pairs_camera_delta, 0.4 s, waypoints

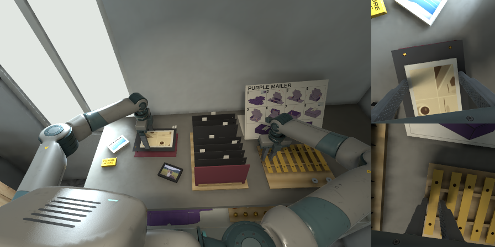R 407 172 995, 6 67 74, 100 -6 -3, 26. L -199 77 1084, 6 67 74, 4 -74 67, 114. Base. Camera 907, -6 -67 -74

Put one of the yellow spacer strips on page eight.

R: position x=+0 y=+0 z=+0 rotation rx=+0.1 ry=-0.5 rz=-0.2 grip=-26 | L: position x=+3 y=+25 z=+28 rotation rx=-0.4 ry=+0.3 rz=-0.2 grip=-12 | base forward=+0 left=+0 turn_left=+0.0
